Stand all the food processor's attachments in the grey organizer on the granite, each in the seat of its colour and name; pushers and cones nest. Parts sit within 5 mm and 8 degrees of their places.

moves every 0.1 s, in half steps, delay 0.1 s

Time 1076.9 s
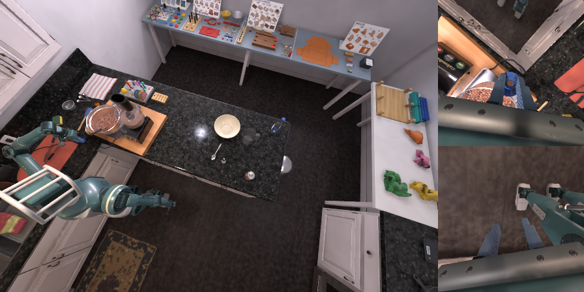C571 R370951223472596496404472493040e377824236 L248758344500600500401500485021e184728314

B502498487
B503496479
B504495472
B504494466
B505493459
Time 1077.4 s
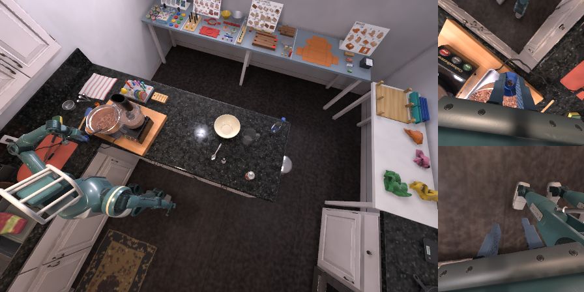C571 R371951220472596497404472498040e378824232 L256758347500600500400500491021e190728321

B506492452
B507490447
B507489441
B508488436
B508488431
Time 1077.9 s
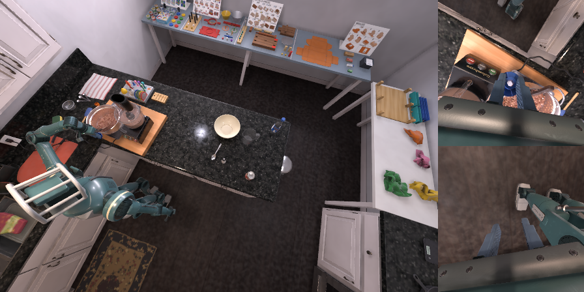C571 R371951208472596502405472515040e381824218 L281759353500600500400500508021e212728339

B509487427
B509486423
B509485420
B509485418
B510485416
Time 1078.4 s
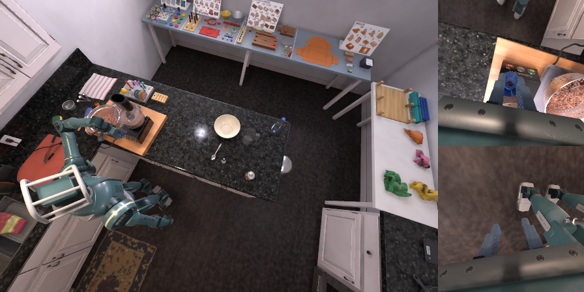C571 R368951189474596510413472540040e380824197 L320759354500600499406500535021e250728359

B510485414
B510484413
L499500498502502499500 B510484413
B511484414
B510484414
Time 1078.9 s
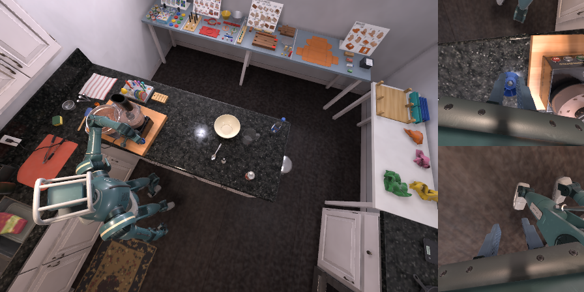C571 R358951170478596518430472566040e372824173 L364759341500600500422500563021e299728368

B510485415
B509485418
L500498500 B509486421
B509486424
B509487428
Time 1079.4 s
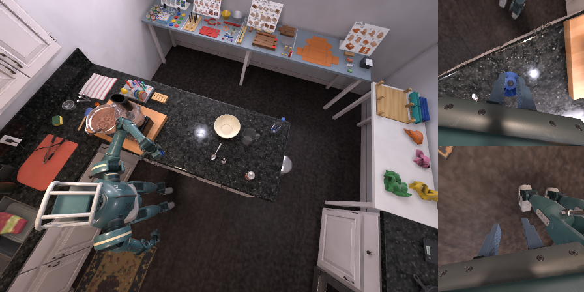C571 R343951155485596523453472584040e357824154 L401758316500600500445500584021e347728362

B509488433
B508489438
B507490442
B506491447
B505492454
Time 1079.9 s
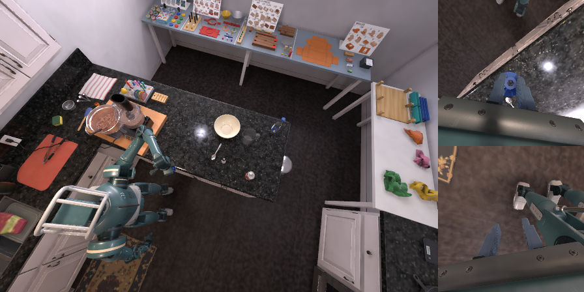C571 R329951147491596526475472593040e342824143 L424758290500600500467500594021e382728347

B505493461
B504494467
B504495474
B503496481
B502498488
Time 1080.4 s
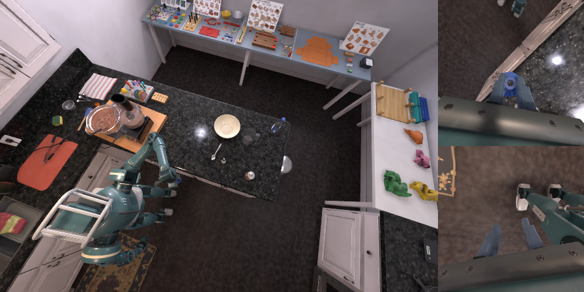C571 R320951144494596527488472595040e332824138 L433758272500600500480500598021e400728335

hold
B502500499
B506499500
B511498500
B516497500
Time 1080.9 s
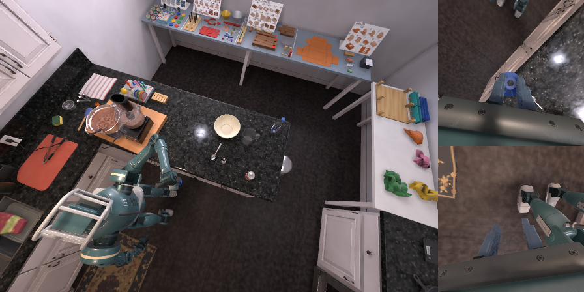C571 R319951144495596527490472596040e332824137 L435758269501600500483500598021e404728332

B520496500
B524496499
B529495499
B533494499
L502502499 B537493500
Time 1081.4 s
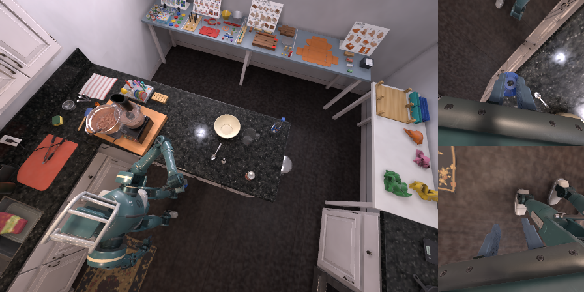C571 R330951140495596527490472596040e343824134 L446758266501600500483500599021e415728329

B541493499
B545493499
B549492499
B553491500
B555490499
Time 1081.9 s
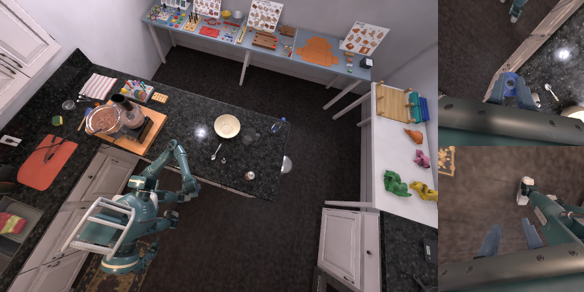C571 R351951134495596527490472596040e364824127 L468758258501600500483500599021e437728322

B558490499
B561489499
B564489499
B566489499
B569488499
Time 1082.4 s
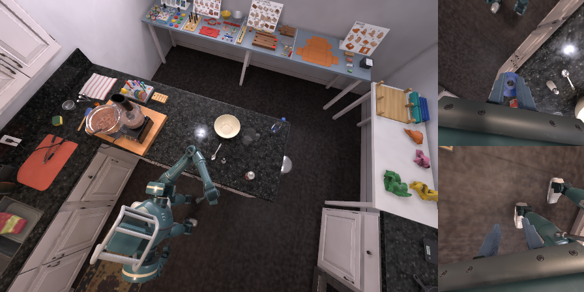C571 R381951124495596527490472596040e394824117 L498758248500600500483500599021e467728311

B571488499
B573487499
B573487499
B574487499
B575487498
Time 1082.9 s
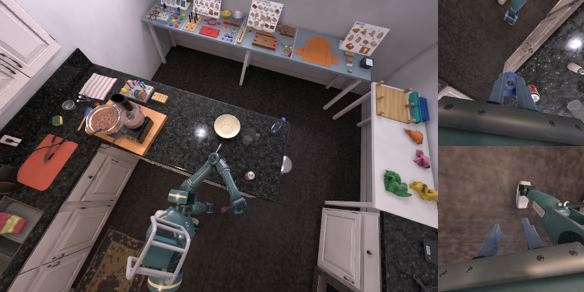C571 R417951112495596527491472596040e430824105 L535759236500600500484500599021e504728299

B577487498
B577487499
B577487499
B576487499
B576487499
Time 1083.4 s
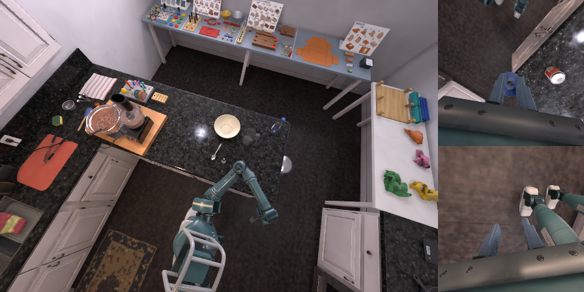C571 R460951098495596528491472596040e476824090 L578758221500600500484500599021e551728283

B575487499
B574487499
B573487499
B571488499
B570488499
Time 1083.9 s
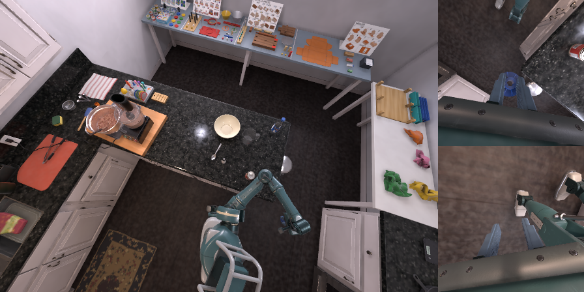C571 R497951085496596528492472596040e513824077 L616758208500600500485500599021e589728270

B567488499
B565489499
B562489499
B559490499
B556490499
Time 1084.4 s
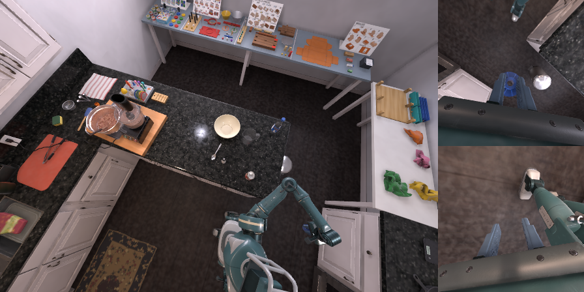C571 R530951074496596528492472596040e545824066 L649759196500600500485500599021e622728259

B553491499
B549492499
B546492499
B542493499
B538493499
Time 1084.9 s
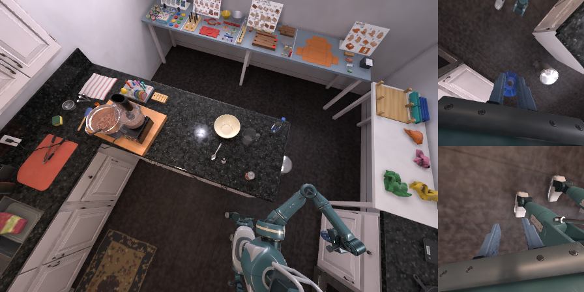C571 R553951066496596528492472596040e566824059 L673758188500600500485500599021e643728252

B534494499
B530495500
B526496500
B521496500
B517497500
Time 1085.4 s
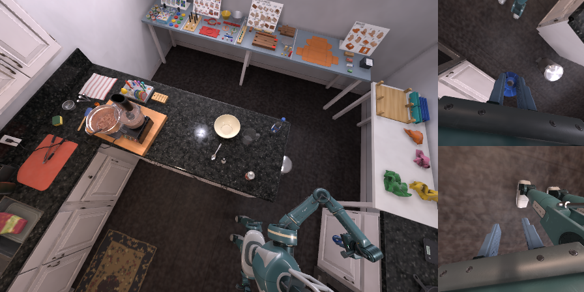C571 R571951060496596528493472596040e584824052 L691759182500600500485500599021e662728245

B512498500
B507499500
B503499500
B502499503
B502499510
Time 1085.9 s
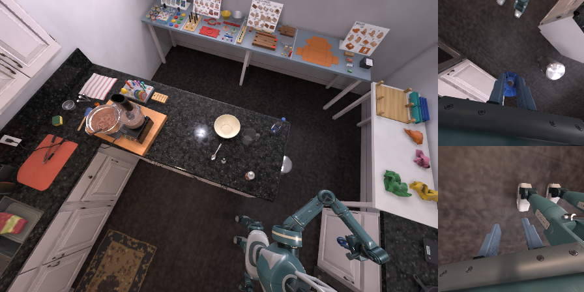C571 R575951058496596528492472596040e588824051 L695758180500600500485500599021e665728244

B503498519
B505496527
B507495534
B509494541
B510493547
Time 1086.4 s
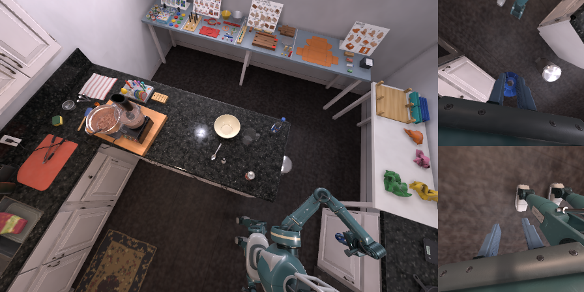C571 R585951055493596527484472595040e600824049 L693758187500600500477500597021e656728249

B511492554
B512492560
B513491566
B514490570
B515490574
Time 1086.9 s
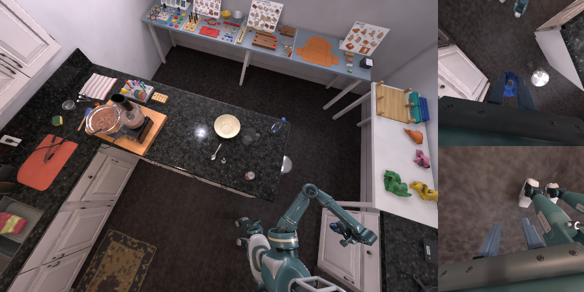C571 R606951051488596525466472590040e619824048 L687758201500600500459500591021e641728255

B516490578
B516489581
B516489584
B517489585
B518488586
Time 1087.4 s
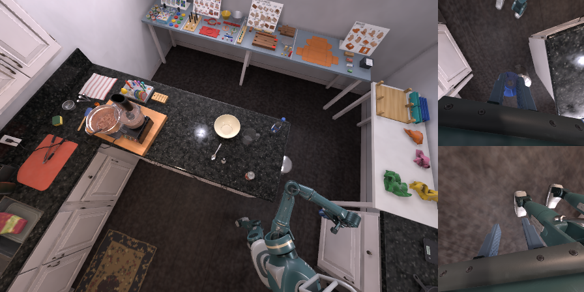C571 R641951054481596520440472575040e659824057 L671758222500600500432500573021e607728258

B518488586
B517489585
B517489584
B516489583
B516489579
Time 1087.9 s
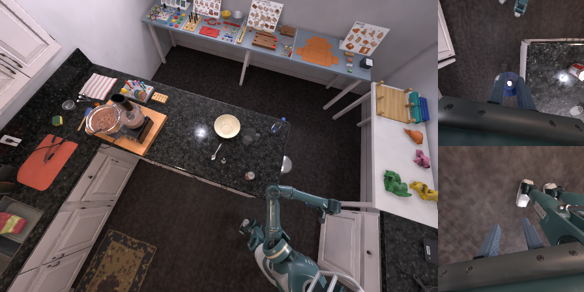C571 R674951067476596513419472552040e690824075 L650758237500600500413500549021e578728251

B515490576
B515490572
B513491567
B512491562
B511492557
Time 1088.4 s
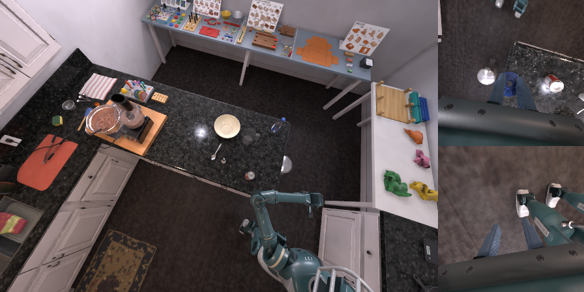C571 R695951085473596507409472531040e707824093 L631759243500600500403500526021e561728241

B510493550
B509494543
B507495536
B506496529
B504497522
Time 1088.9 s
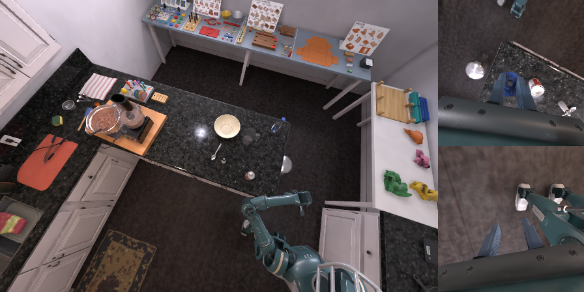C571 R709951101472596502405472514040e718824113 L616758245500600500400500507021e546728229

B503498514
hold
hold
hold
hold
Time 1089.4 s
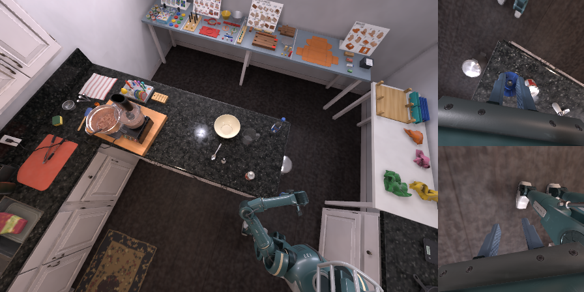C571 R711951104472596501405472510040e720824115 L613758245500600500400500504021e545728227

hold
hold
B502498501
B503496503
B504493504
B505492505
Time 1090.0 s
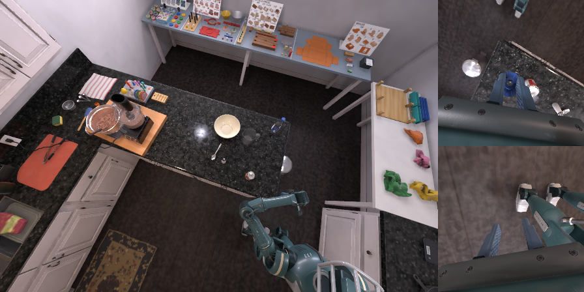C571 R712951105472596501404472510040e720824116 L614758245500600500400500504021e545728227

B507490505
B508489507
B509487508
B510486509
B512484509
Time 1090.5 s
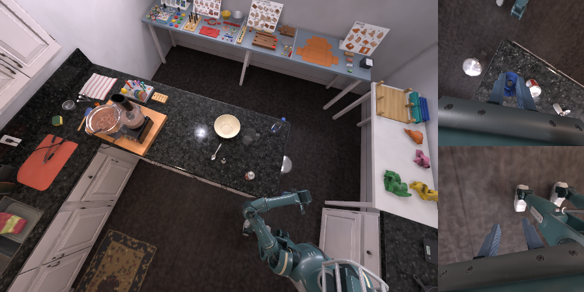C571 R720951109472596500404472508040e727824119 L618758246500600500400500501021e549728227

B513482510
B514480512
B515479513
B516478514
B517476514
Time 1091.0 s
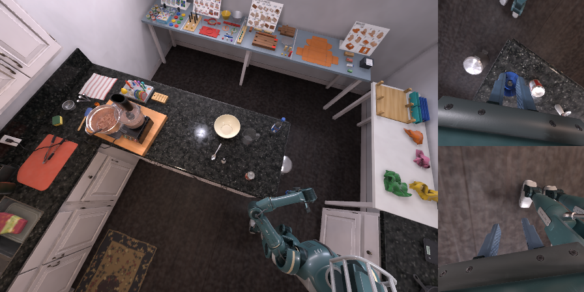C571 R732951116472596499404472504040e739824127 L625758249500600500400500497021e557728227

B518475515
B519473516
B520472517
B521471518
B522470519
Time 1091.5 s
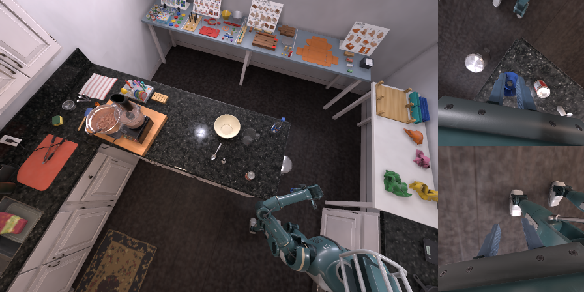C571 R752951128472596497404472497040e759824140 L636758254500600500400500490021e570728227

B523468519
B524467520
B524466520
B525465521
B526464522
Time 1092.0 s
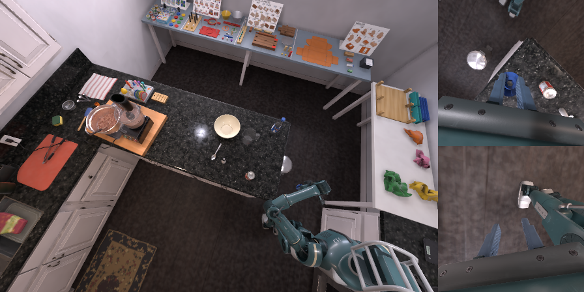C571 R770951141472596495404472491040e775824152 L646758259500600500401500484021e581728228

B527463523
B527462523
B528462523
B528461523
B529460524
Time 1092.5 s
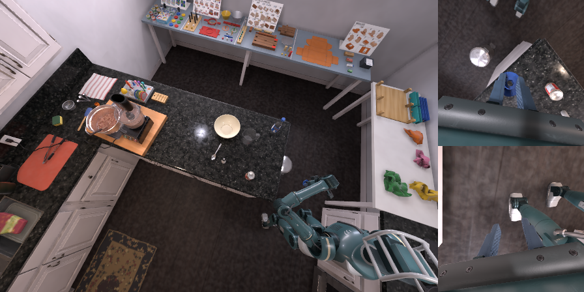C571 R795951162473596493406472482040e800824175 L661758268500600500403500475021e600728231

B529460524
B529460525
B529460525
B530459525
B530458525
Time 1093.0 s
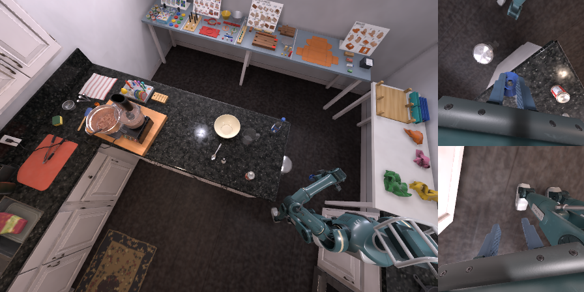C571 R815951182474596491407472474040e817824193 L672758276500600500406500467021e613728234

B530458525
B530458525
B531459525
B531459525
B530459525
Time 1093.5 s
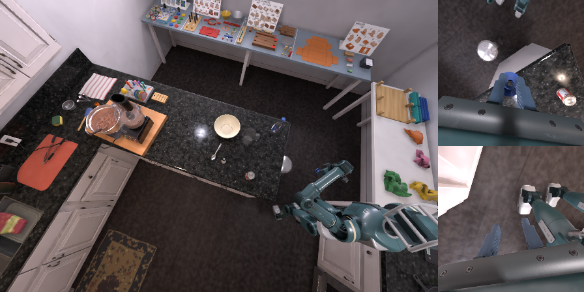C571 R836951206475596488410472466040e837824218 L685758287500600500409500458021e630728240

B529459525
B529459525
B530459525
B530460524
B529461524
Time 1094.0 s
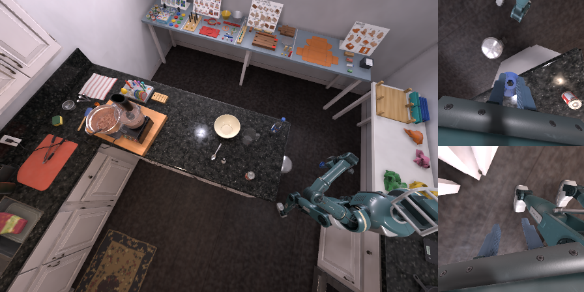C571 R855951235476596486414472457040e857824249 L697758301500600500414500449021e649728249

B528461524
B527461523
B527462522
B527463522
B526464522
